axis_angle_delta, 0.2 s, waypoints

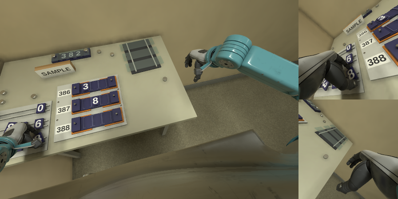R 455 -289 98, 0 0 -100, 100 0 0, 66, tips 15 6 125, 21 87 125, 4 87 125. L 355 367 27, 1 0 -100, -92 -38 -1, 26, tips 15 -18 124, 15 -74 126, 6 -43 73. Base. Camera 134 -16 556, 46 -12 -88, -25 -97 0

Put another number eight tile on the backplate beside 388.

right thumb: 0.0 0.0 0.0; index: 0.0 0.1 0.0; middle: 0.0 0.0 0.0
left position: 0.0 0.0 0.3; gripper: 1.1; thumb: 0.0 -0.4 0.0; index: 0.0 0.3 0.0; middle: 0.0 0.0 -0.2
